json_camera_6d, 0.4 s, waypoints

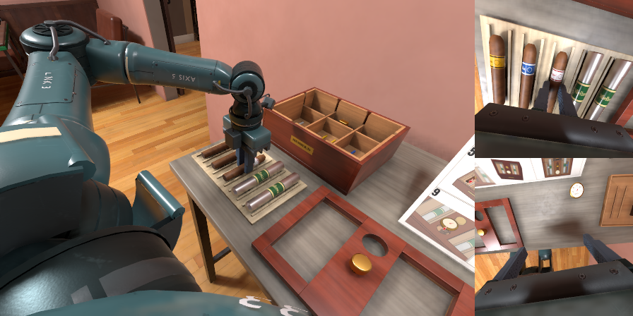R 389 187 45, 1 74 68, 71 47 -53, 110. L 18 16 543, 0 74 67, 60 53 -60, 19. Base. Head 45 42. Camera 402, 0 -74 -67
{"right": {"position": [0.389, 0.187, 0.045], "rotation": [0.708, -0.482, 0.516, 0.706, 0.475, -0.526], "gripper": 0.110}, "left": {"position": [0.018, 0.016, 0.543], "rotation": [0.800, -0.405, 0.443, 0.600, 0.533, -0.596], "gripper": 0.019}, "base": [0.000, 0.000, 0.000], "head": [0.786, 0.733]}

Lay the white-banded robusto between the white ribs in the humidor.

{"right": {"position": [0.389, 0.187, 0.045], "rotation": [0.708, -0.482, 0.516, 0.706, 0.475, -0.526], "gripper": 0.110}, "left": {"position": [0.018, -0.002, 0.527], "rotation": [0.800, -0.405, 0.442, 0.600, 0.533, -0.597], "gripper": 0.016}, "base": [0.000, 0.000, 0.000], "head": [0.785, 0.732]}
